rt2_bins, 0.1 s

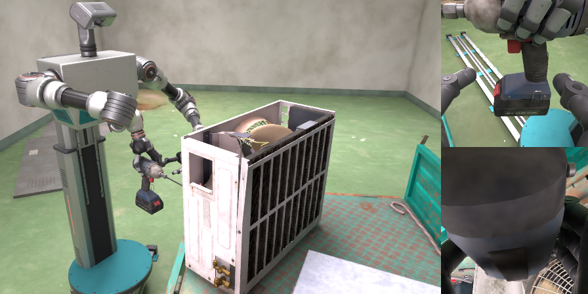R 291 68 882, 33 3 -94, 6 100 5, 57, tips 0 -40 145, 23 29 147, 0 34 147, -23 33 147. L 307 163 853, -7 -98 -17, -100 7 1, 76, tips 0 48 145, 23 -102 130, 0 -45 146, -23 -102 129. Base. Camera 1362 -867 1583, -55 74 -39, 80 60 1

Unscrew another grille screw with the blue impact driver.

0 128 128 128 128 128 128 170 128 128 128 128 128 128 128 128 128 128 128 128 128 128 128 128 128 128 101 128 128 128 128 128 128 128 128 128 128 128 128 128 128 128
